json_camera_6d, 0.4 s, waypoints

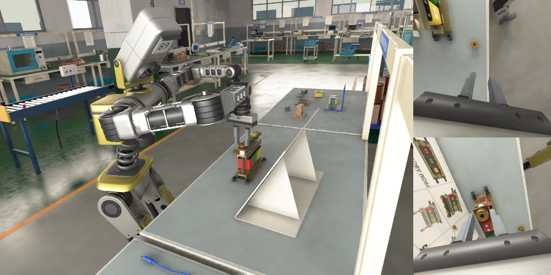R 142 17 1118, 6 93 38, -80 -18 57, 35. L 141 -126 1420, 6 93 37, -73 -21 65, 29. Base. Camera 612, -6 -93 -37
{"right": {"position": [0.142, 0.017, 1.118], "rotation": [-0.596, 0.334, -0.730, -0.801, -0.180, 0.571], "gripper": 0.035}, "left": {"position": [0.141, -0.126, 1.420], "rotation": [-0.686, 0.312, -0.658, -0.725, -0.214, 0.654], "gripper": 0.029}, "base": [0.000, 0.000, 0.000]}

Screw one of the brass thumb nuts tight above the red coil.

{"right": {"position": [0.143, 0.016, 1.118], "rotation": [-0.596, 0.335, -0.730, -0.801, -0.179, 0.571], "gripper": 0.017}, "left": {"position": [0.142, -0.125, 1.419], "rotation": [-0.686, 0.308, -0.659, -0.725, -0.217, 0.654], "gripper": 0.029}, "base": [0.000, 0.000, 0.000]}
